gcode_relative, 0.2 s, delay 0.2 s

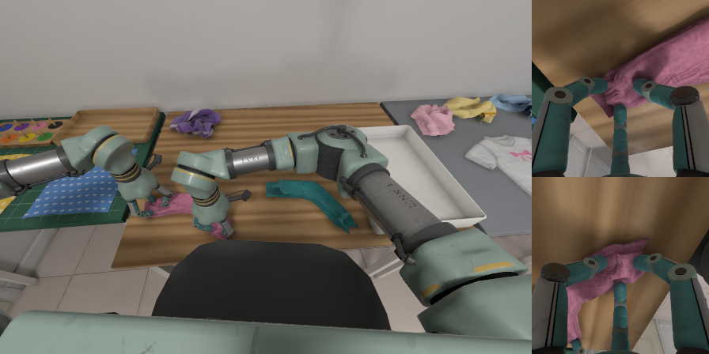R 339 152 799, 0 0 -100, -98 18 0, 37, tips 0 -27 146, 23 13 146, -23 13 147. L 395 360 799, 0 0 -100, 25 -97 0, 36, tips 0 26 146, 23 -13 146, -22 -13 147. Base. Head 3 52. Camera 101 7 1333, 62 3 -79, 5 -100 0

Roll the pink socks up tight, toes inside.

T1 G91 G1 X-1.0 Y-1.2 Z0.4 A0.0 B0.0 C0.0 S14.9
T2 G91 G1 X-1.2 Y2.9 Z-0.7 A0.0 B0.0 C0.0 S36.6
